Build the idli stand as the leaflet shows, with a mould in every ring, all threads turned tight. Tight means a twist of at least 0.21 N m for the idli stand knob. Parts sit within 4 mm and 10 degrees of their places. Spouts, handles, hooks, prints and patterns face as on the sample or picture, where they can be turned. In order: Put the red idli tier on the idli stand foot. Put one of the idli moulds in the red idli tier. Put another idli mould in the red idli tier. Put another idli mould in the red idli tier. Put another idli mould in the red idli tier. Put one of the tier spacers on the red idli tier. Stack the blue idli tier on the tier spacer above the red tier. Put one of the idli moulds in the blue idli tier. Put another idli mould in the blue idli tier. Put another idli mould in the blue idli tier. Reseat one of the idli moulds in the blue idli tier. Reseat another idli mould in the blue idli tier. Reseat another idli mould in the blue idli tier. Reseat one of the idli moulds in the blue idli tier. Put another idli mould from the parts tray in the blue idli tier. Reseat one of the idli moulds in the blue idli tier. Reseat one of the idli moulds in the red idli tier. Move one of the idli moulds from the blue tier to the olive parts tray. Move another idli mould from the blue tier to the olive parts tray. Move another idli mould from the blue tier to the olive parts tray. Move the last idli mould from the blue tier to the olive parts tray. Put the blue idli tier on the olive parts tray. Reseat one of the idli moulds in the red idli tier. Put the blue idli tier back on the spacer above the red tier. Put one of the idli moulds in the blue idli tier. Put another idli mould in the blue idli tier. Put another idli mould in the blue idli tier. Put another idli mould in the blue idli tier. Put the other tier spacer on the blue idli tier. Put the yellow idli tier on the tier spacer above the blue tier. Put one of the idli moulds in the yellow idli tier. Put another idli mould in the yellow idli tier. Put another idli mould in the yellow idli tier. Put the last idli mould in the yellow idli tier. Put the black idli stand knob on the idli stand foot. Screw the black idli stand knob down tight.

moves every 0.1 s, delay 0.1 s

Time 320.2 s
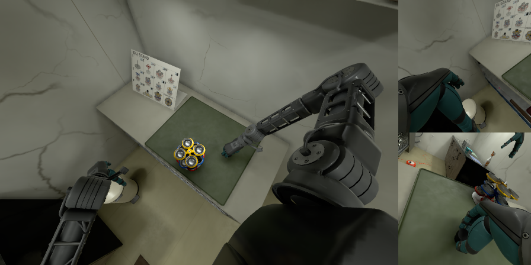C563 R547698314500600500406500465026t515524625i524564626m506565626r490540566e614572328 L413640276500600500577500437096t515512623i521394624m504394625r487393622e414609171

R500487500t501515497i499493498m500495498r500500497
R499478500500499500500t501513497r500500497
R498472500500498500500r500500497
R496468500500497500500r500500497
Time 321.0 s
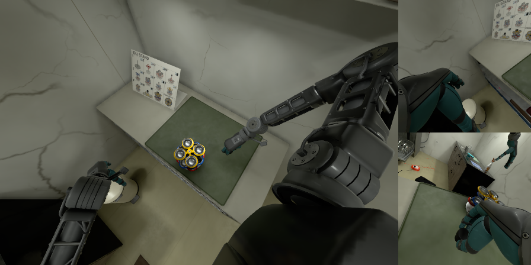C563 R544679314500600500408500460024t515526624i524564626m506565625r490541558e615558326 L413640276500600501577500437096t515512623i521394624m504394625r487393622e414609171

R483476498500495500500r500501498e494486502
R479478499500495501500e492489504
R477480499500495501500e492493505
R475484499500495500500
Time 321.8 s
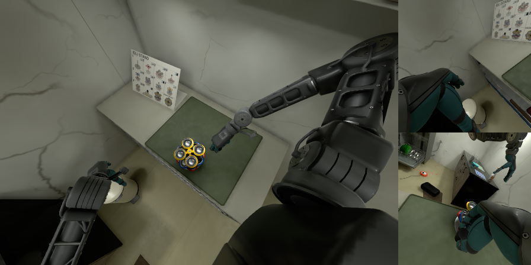C563 R525664313500600500415500447024t515526624i524564626m506565625r490543556e610554330 L413640276500600500577500437096t515512623i521394624m504394625r487393622e414609171

R452491496500492500500t502515496i498492497
R449491497500493500500i498491497m500494497
R448492498500493501500t502518495i498490497m500492497
R450493497500493500500
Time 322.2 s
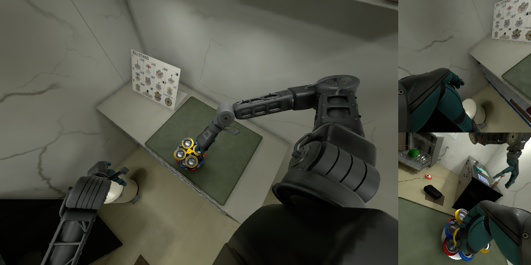C563 R506661311500600499421500439024t515526624i524564626m506565625r490543556e610582329 L413640276500600500577500437096t515512623i521394624m504394625r487393622e414609171

R454494496500494500500
R464498496500495500500
R474501497
R486503499
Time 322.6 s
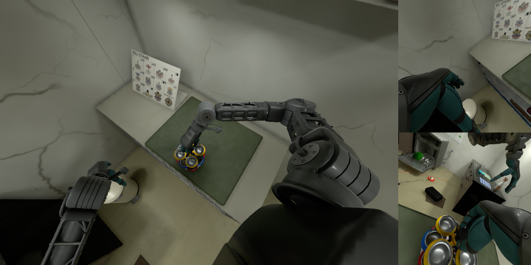C563 R489659310500600500426500433024t515526624i524564626m507565625r490543556e596607328 L413640276500600500577500437096t515512623i521394624m504394625r487393622e414609171

hold
R500501500501499500500
hold
R500500500500500500500
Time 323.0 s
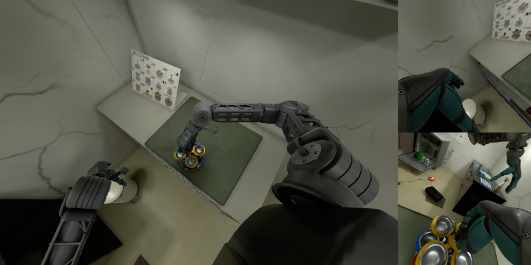C563 R487660310500600500427500432024t515526624i524564626m507565625r490543556e592610327 L413640276500600500577500437096t515512623i521394624m504394625r487393622e414609171

R501500500
R503502500
R503503500
R502505500
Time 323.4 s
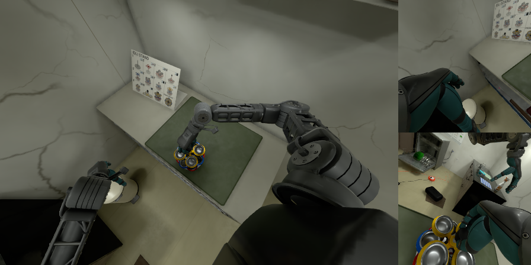C563 R487660310500600500426500432024t515526624i524564626m507565625r490543556e592610327 L413640276500600500577500437096t515512623i521394624m504394625r487393622e414609171

R501505500
R500506500
R500505500
R500505500
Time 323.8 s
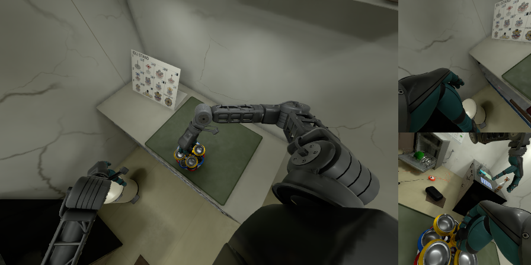C563 R488662310500600500426500432024t515526624i524564626m507565625r490543556e592610327 L413640276500600500577500437096t515512623i521394624m504394625r487393622e414609171

R500504500
R500503500
R500503500
R501503500
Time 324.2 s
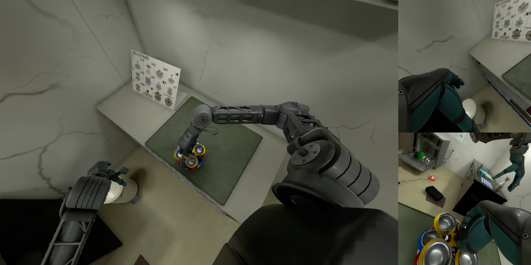C563 R487664310500600500426500432024t515526624i524565626m507566625r490543556e592610327 L413640276500600500577500437096t515512623i521394624m504394625r487393622e414609171

R501503500
R500500500
hold
R501500500
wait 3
R501500500500509500500
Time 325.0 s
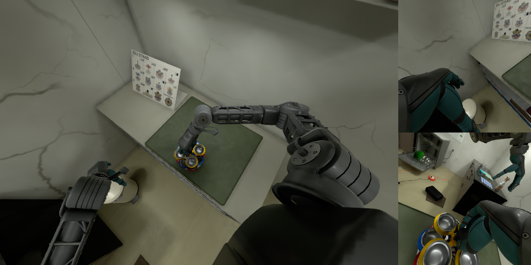C563 R488664310500600500426500432024t515526624i524565626m507566625r490543556e592611327 L413640276500600500577500437096t515512623i521394624m504394625r487393622e414609171

R501500500500521499500
R501501500500534499500
R501501499500542500500t503516496m499492497
R501502499500547500500e518508483
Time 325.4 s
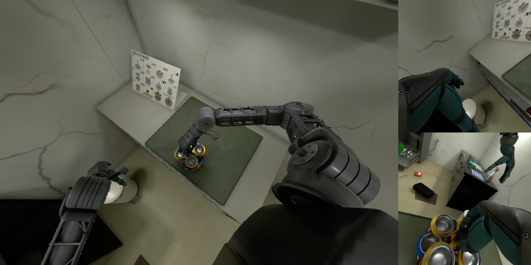C563 R488664310501600500412501453024t514526624i524565626m507566625r490543556e596609326 L413640276500600500577500437096t515512623i521394624m504394625r487393622e414609171

R500502498500547500500
R500502499500542500500
R500501499500533500500
R501501499500520500500
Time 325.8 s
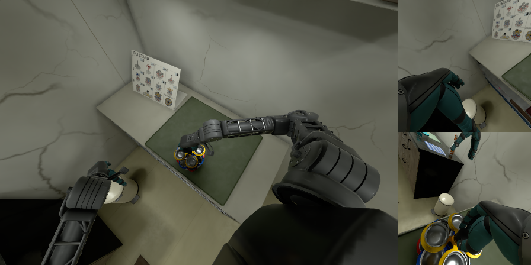C563 R487664310500600500401500512024t514526624i524565626m506566625r490543556e601615318 L413641276500600501577500437096t515512623i521394624m504394625r487393622e414610171

R501501499
R501501499500502500500
hold
hold
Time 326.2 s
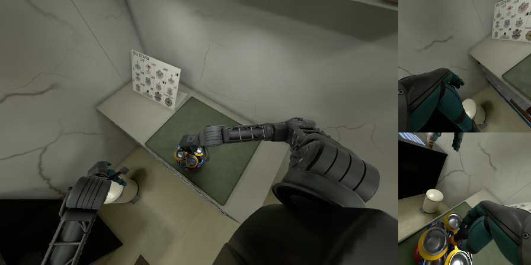C563 R487664310500600500405500530024t514526624i524565626m506566625r490543556e601619314 L413641276500600500577500437096t515512623i521394624m504394625r487393622e414610171

R500501499500510500500
R500501499500521500500
R499501499500534499500
R499502499500544499500
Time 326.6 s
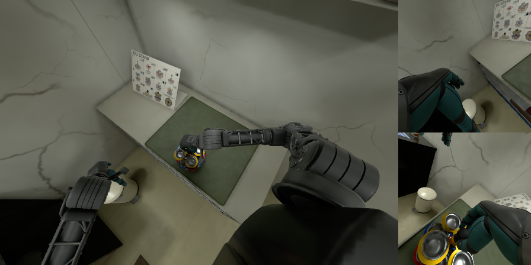C563 R487664310500600500412500547024t515526624i524565626m506566625r490543556e600623310 L413641276500600500577500437096t515512623i521394624m504394625r487393622e414610171

R499502499500550500500
R499502499500549500500t503512497i499493498m500495498
R499502499500541499500t501504499i500498499m500498499
R499501499500531499500t500499500i500501500m500501500
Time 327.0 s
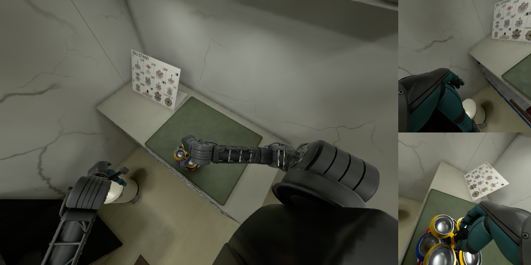C563 R487664310499600499458500591024t514526624i524564626m506566625r490543556e588639294 L413641276500600500577500437096t515512623i521394624m504394625r487393622e414610171

R499501499500517500500t501497500i500503500m500503500
Rt501495500i500505500m500505500
Rt501495500i499508500m500505500r500498504
Rt500498500i500505500r500497506
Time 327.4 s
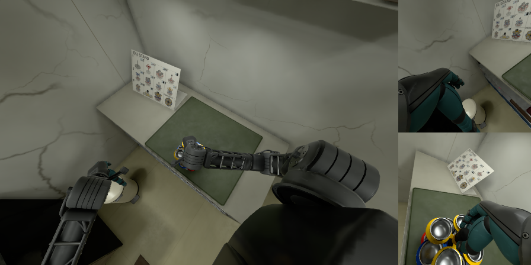C563 R487664310499600499478500598033t515522624i524569626m506570625r490543556e580643287 L413641276500600500577500437096t515512623i521394624m504394625r487393622e414610171

Rr500497507
R500500500500494499500r500499506e505497509
R501499501500483500500m501499500
R502499503500468500500
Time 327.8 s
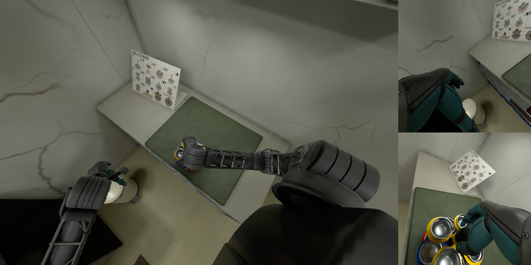C563 R487664310500600499473501596037t515521624i524573626m506573625r490540564e580643288 L413641276500600500577500437096t515512623i521394624m504394625r487393622e414610171

R502499503500453500500
R501499501500443500500e545455550
R501499500500440501500r500500501
R500499500500441501500
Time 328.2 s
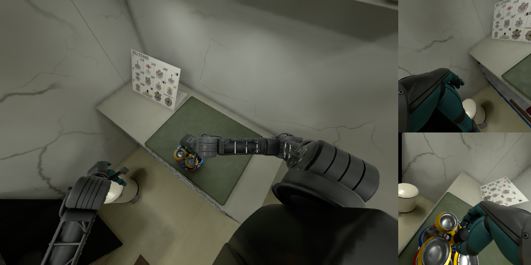C563 R487664310501600500420501559036t515521624i524573626m507572625r490540565e595632302 L413640276500600501577500437096t515512623i521394624m504394625r487393622e414609171

R500500499499444501500
R499499500499447501500
R500499501499449501500e490464535
R499499501499450500500e481471531
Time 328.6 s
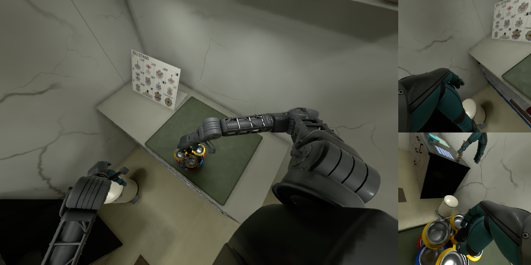C563 R487664310501600500401501487036t515521624i524573626m507572625r490540566e601612321 L413641276500600501577500437096t515512623i521394624m504394625r487393622e414610171

R499499501500450500500e474482525
R499499501500449500500
R500500500499447500500
R500500499499443500500
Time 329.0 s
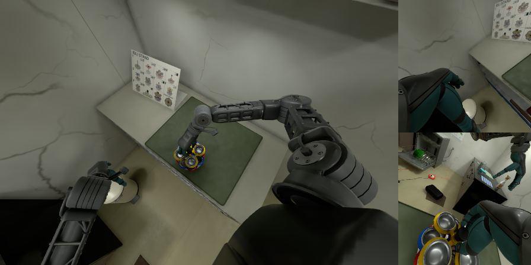C563 R488664310501600501432501426036t515521624i524573626m507572625r490540566e591605331 L413641276500600500577500437096t515512623i521394624m504394625r487393622e414610171

R500499500499440500500
R499499500500439500500e444507507
R499499501500444499500t500505500i500494500m500495500
R500500502501455499500
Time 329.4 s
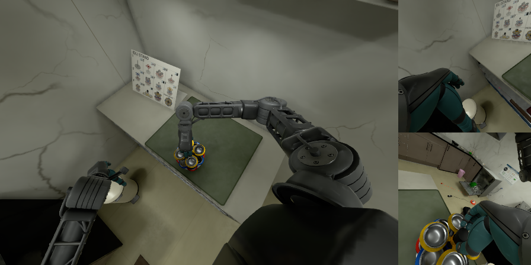C563 R487664310499600500507500400036t515521624i524572626m507572625r490540566e573610333 L413640276500600500577500437096t515512623i521394624m504394625r487393622e414609171

R500500501501470499500i499494500m500495500
R500500500501486500500t500504500i499494500m500495500
Rt500499500i500498500m500499500
Rt500505499i500496499m499498499r500500499
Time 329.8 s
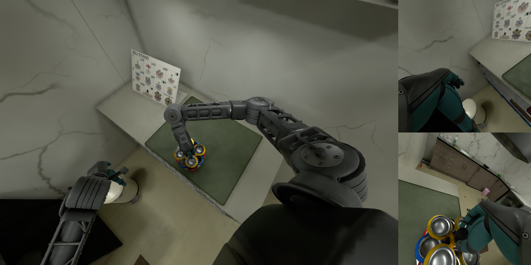C563 R487663310500600500542500409026t515525624i524567626m507567626r490540566e561610333 L413640276500600500577500437096t515512623i521394624m504394625r487393622e414609171

R500501501t501512497i499494498m499495498r500500497
R500501501500501499500t501516496i499491497m500493497
R501501501500510500500r500500497
R501501500500523500500t501515496i499490497m500492497r500500497
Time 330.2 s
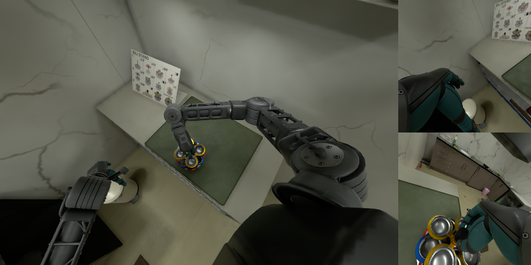C563 R487664310500600500540500409024t515527624i524566626m506566625r490540564e561610333 L413640276500600500577500437096t515512623i521394624m504394625r487393622e414609171

R501501500500539500500e534495501
R500502500500552500500i498491498r500500497
R500502501500559500500t504515496r500501497
R501502501500561500500
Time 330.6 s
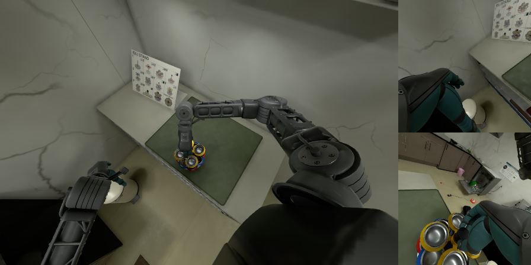C563 R488664310500600501484501401024t513527624i525565625m506566625r490540560e573609333 L413640276500600501577500437096t515512623i521394624m504394625r487393622e414609171

R500502501500558500500r500501498
R500502500500555501500
R500502500500552501500r500501498e535493489
R500502499500550501500e530511479
